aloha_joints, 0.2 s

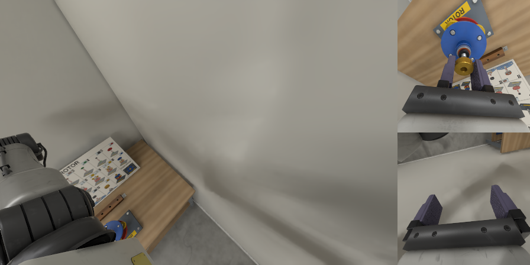R joints 151 53 -89 136 -28 96 -92, 189 -193 792, 0 0 -100, 0 100 0, 94. L joints -38 75 -77 131 -30 -58 150, -109 340 207, 0 0 -100, -71 70 0, 32. Torso joints 703. Base. Camera 213 47 960, 41 37 -83, 67 -74 0
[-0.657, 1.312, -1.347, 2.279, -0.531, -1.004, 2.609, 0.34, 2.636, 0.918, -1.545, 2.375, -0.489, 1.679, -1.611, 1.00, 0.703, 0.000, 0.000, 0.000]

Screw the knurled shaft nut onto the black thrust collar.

[-0.644, 1.291, -1.340, 2.245, -0.514, -0.984, 2.601, 0.27, 2.636, 0.919, -1.545, 2.375, -0.488, 1.679, -1.611, 1.00, 0.703, 0.000, 0.000, 0.000]
